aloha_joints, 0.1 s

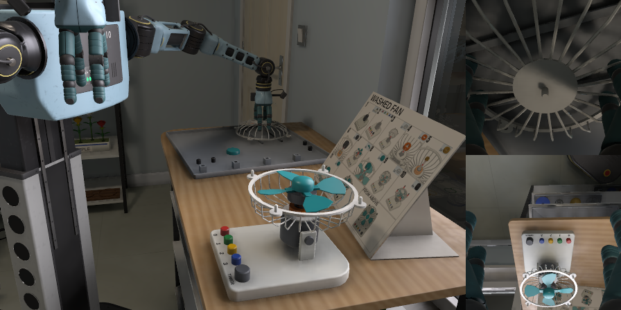R joints -15 111 45 121 -57 103 101, 343 -289 371, 0 0 -100, -57 82 0, 112, tips 19 -66 131, 19 66 131, -19 66 131, -19 -66 131. L joints 71 89 -99 56 -75 67 -100, 317 700 55, 0 1 -100, 43 -90 0, 112, tips 16 64 131, 19 -65 131, -19 -63 132, -19 64 131. Torso joints 733. Base. Camera 762 -771 483, -34 88 -34, 93 36 1
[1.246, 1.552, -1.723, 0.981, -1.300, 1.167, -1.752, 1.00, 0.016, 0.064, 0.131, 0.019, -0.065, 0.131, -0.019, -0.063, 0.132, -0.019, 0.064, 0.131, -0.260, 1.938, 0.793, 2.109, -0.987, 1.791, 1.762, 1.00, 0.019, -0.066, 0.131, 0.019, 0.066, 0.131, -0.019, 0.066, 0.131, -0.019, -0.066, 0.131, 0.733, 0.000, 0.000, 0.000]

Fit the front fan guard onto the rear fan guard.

[1.292, 1.595, -1.669, 1.026, -1.365, 1.246, -1.731, 0.88, 0.019, 0.063, 0.132, 0.019, -0.062, 0.132, -0.019, -0.061, 0.133, -0.019, 0.061, 0.132, -0.258, 1.936, 0.793, 2.111, -0.988, 1.792, 1.762, 1.00, 0.019, -0.066, 0.131, 0.019, 0.066, 0.131, -0.019, 0.066, 0.131, -0.019, -0.066, 0.131, 0.733, 0.000, 0.000, 0.000]
